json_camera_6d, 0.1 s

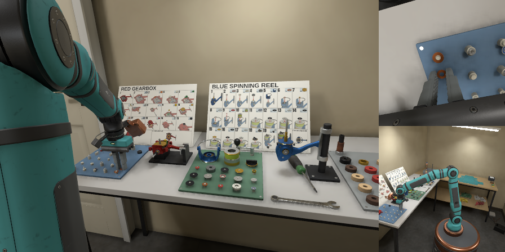R -261 155 880, 8 94 33, -96 -2 28, 15. Base. Camera 430, -7 -94 -33
{"arm": {"position": [-0.261, 0.155, 0.880], "rotation": [-0.273, 0.338, -0.901, -0.959, -0.019, 0.283], "gripper": 0.015}, "base": [0.000, 0.000, 0.000]}

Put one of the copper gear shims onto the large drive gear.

{"arm": {"position": [-0.243, 0.157, 0.875], "rotation": [-0.273, 0.337, -0.901, -0.959, -0.017, 0.284], "gripper": 0.014}, "base": [0.000, 0.000, 0.000]}
